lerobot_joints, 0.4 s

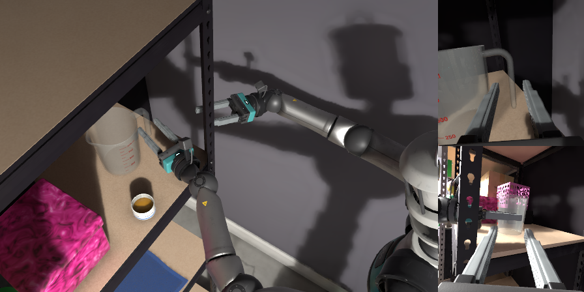R joints 57 27 -36 49 -34 55 -94, 636 -101 56, 48 85 21, 87 -50 1, 44. L joints 70 20 -66 68 -6 -27 -111, 722 22 75, 95 -30 -1, -30 -95 -3, 39. Torso joints 393. Camera 141 567 1044, 33 -49 -80, -83 -56 0
{"right_j1.pos": 56.7, "right_j2.pos": 27.3, "right_j3.pos": -35.8, "right_j4.pos": 48.5, "right_j5.pos": -34.1, "right_j6.pos": 55.3, "right_j7.pos": -93.7, "right_grip.pos": 55, "left_j1.pos": 70.3, "left_j2.pos": 19.7, "left_j3.pos": -66.1, "left_j4.pos": 68.0, "left_j5.pos": -6.3, "left_j6.pos": -26.5, "left_j7.pos": -110.7, "left_grip.pos": 48, "t1.pos": 393.1}

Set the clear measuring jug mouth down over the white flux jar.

{"right_j1.pos": 56.7, "right_j2.pos": 27.3, "right_j3.pos": -35.8, "right_j4.pos": 48.5, "right_j5.pos": -34.1, "right_j6.pos": 55.4, "right_j7.pos": -93.7, "right_grip.pos": 55, "left_j1.pos": 72.5, "left_j2.pos": 14.9, "left_j3.pos": -66.1, "left_j4.pos": 57.7, "left_j5.pos": -6.9, "left_j6.pos": -21.4, "left_j7.pos": -110.4, "left_grip.pos": 48, "t1.pos": 393.1}
